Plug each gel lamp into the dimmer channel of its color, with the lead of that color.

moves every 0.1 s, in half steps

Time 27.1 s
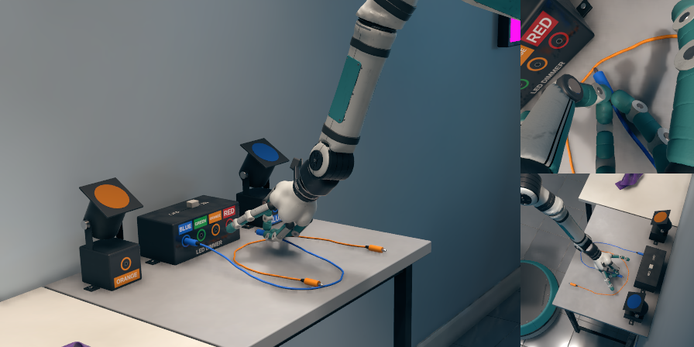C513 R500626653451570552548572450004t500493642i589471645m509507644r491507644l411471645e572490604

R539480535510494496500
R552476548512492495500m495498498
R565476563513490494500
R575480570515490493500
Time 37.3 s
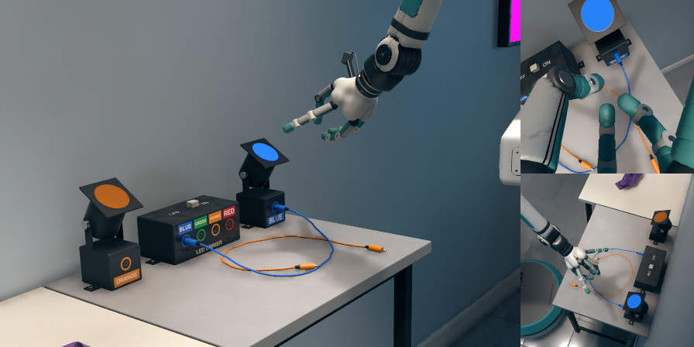C513 R529573665448563558560575472023t500481647i613464629m511516647r488515647l387463629e605447596

B541509500
B536508500
B528505500
B516503499
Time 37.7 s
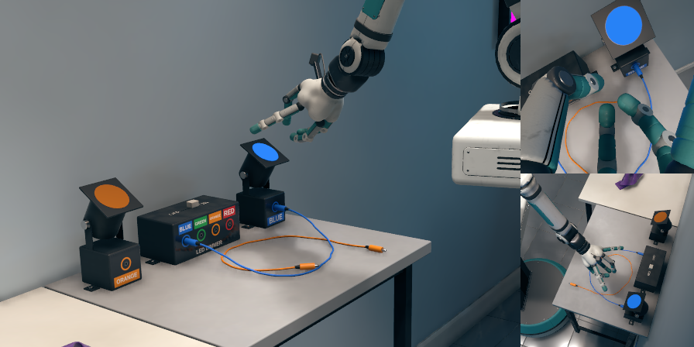C513 R514574668449563558560575472023t500481647i613464629m511516647r488515647l387463629e590447599

hold
hold
hold
hold
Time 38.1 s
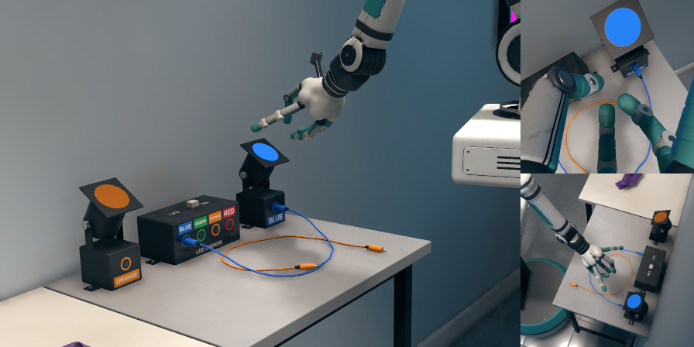C513 R515573668448563559560575472023t500481647i613464629m511516647r488515647l387463629e589447599

hold
hold
hold
hold
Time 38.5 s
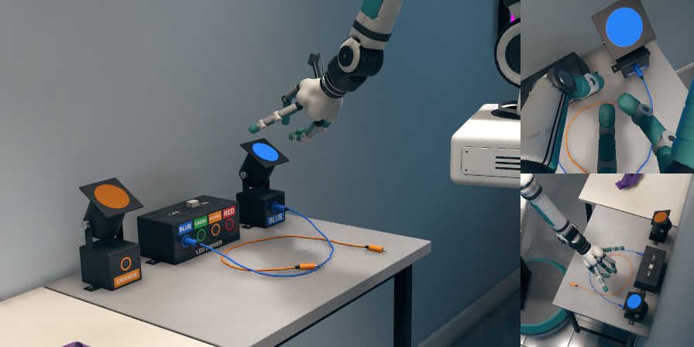C513 R515573668449563559560575472023t500481647i613464629m511516647r488515647l387463629e588447600

R506500498503494495500
R509502498505488488500
R513506497508480482500
R516508494511474477500
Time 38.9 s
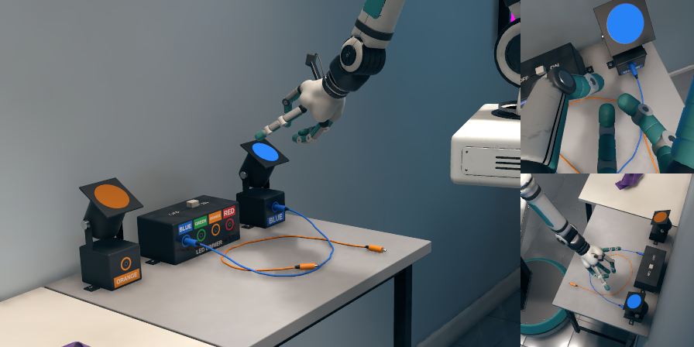C513 R516575667449565556570569483023t500481647i613464629m511516647r488515647l387463629e589447600

R519510491513468470500
R521510490515464466500
R521510490515462466500
R521512490515460466500
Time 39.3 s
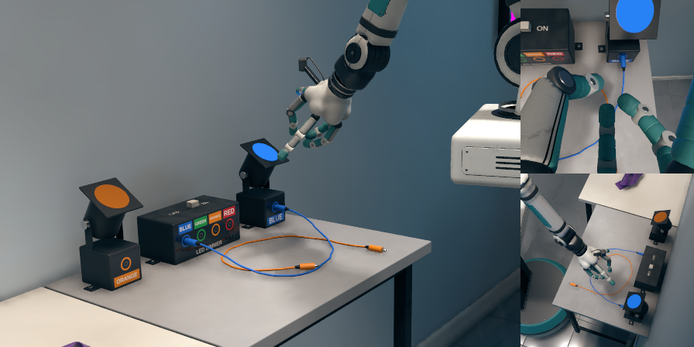C513 R520577665452572550586550512023t500481647i613464629m511516647r488515647l387463629e591446599

R521514490512460465500
R521518490507460465500
R522520492502460463500
R522524492500460463500
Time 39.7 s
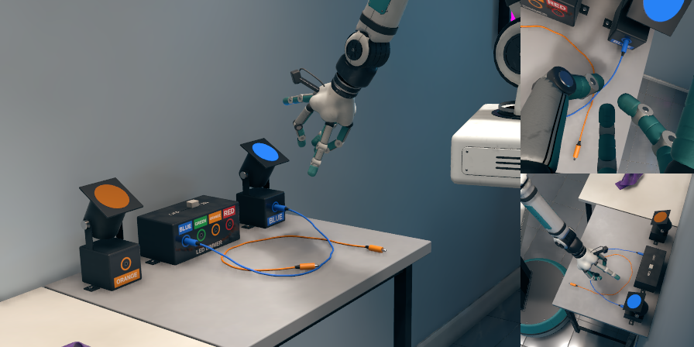C513 R525582663459582540588524541023t500481647i613464629m511516647r488515647l387463629e592446600

R521524490498462464500
R519522491496462469500
R521522490495460470500
R521524490491458471500
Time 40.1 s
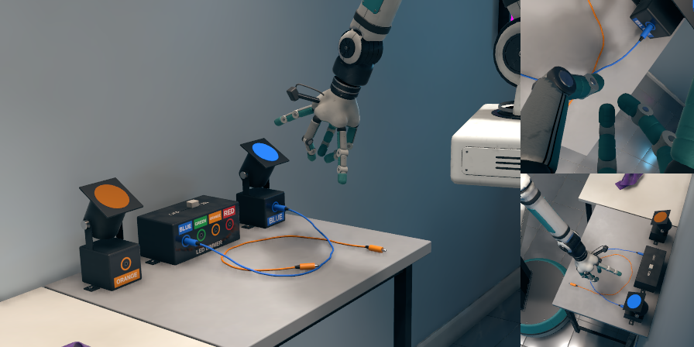C513 R529588660470592527576506565023t500481647i613464629m511516647r488515647l387463629e590447602

R521526490488456471500
R519526491486454472500
R519526491486454475500
R517524493485454476500
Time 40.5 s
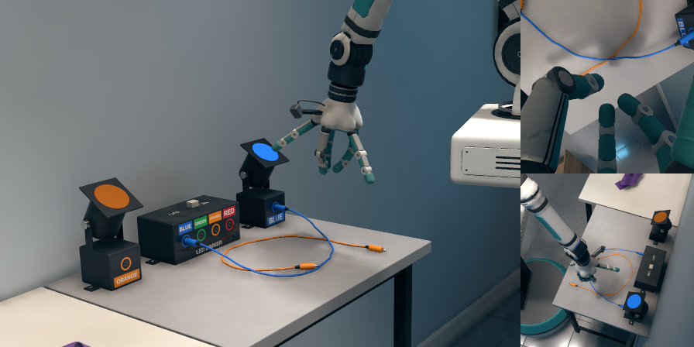C513 R533594658483598509550501587023t500481647i613464629m511516647r488515647l387463629e587450608

R517524493483454478500
R516526494482454479500
R516526494480454480500
R516524494480454480500
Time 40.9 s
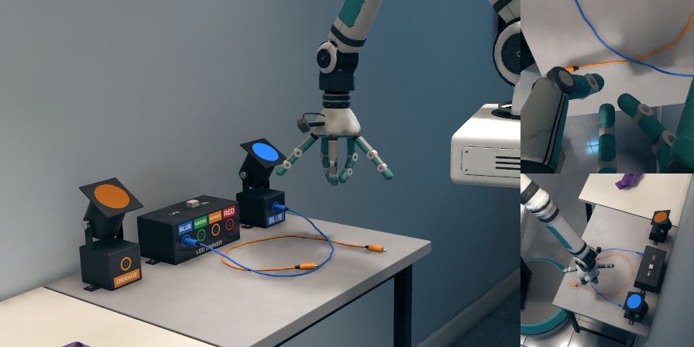C513 R537600656499600491517509598023t500481647i613464629m511516647r488515647l387463629e581456615

R517524493479454482500
R516524491476454484500
R515526492474456486500
R515526492474456486500
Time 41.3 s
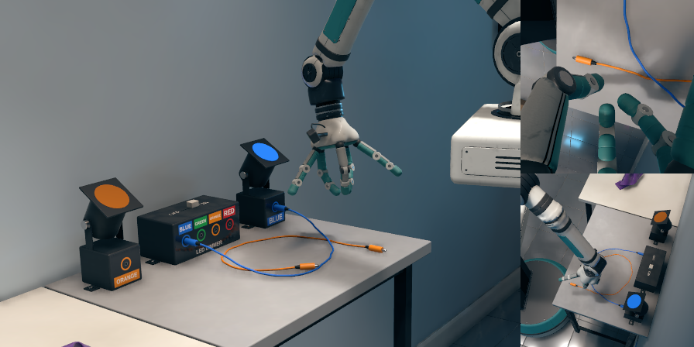C513 R540605654517596476486526595023t500481647i613464629m511516647r488515647l387463629e574464623

R515526492471456485500
R515524492470458487500
R515526492468458488500
R516526491468458488500
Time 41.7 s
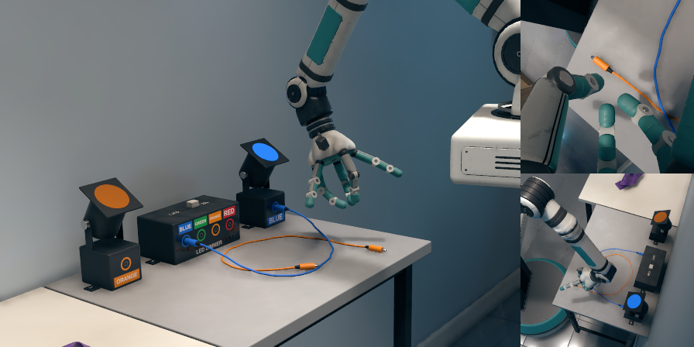C513 R544611652536586463461549578023t500481647i613464629m511516647r488515647l387463629e566475630

R516528491467460489500
R515528490465462491500
R515532490468468491500
R516538488472474492500
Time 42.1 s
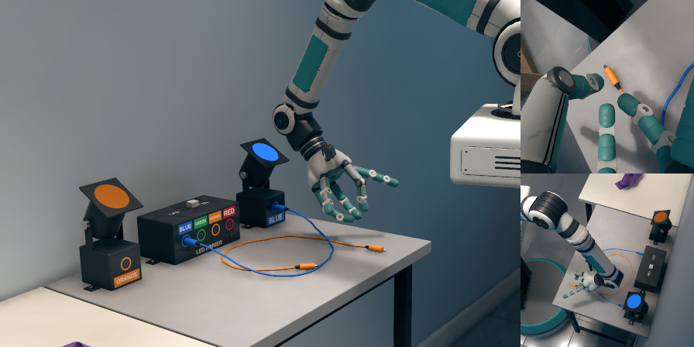C513 R547618650552573455448569551023t500481647i613464629m511516647r488515647l387463629e559488635

R518538490482484495500
R513532491
R508518493
hold
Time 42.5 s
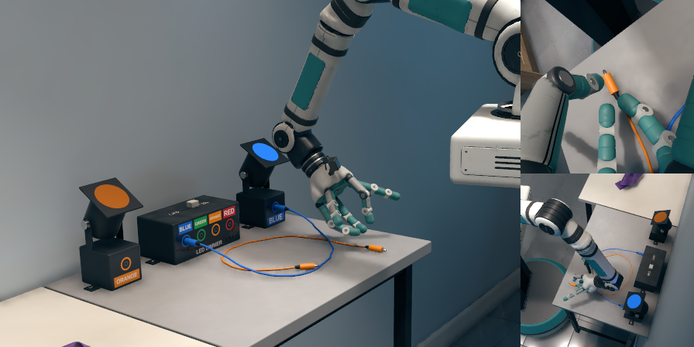C513 R549623648556569454447572544023t500481647i613464629m511516647r488515647l387463629e556496637

hold
hold
R513512497500498500500
R523526493500496500500
R522530494
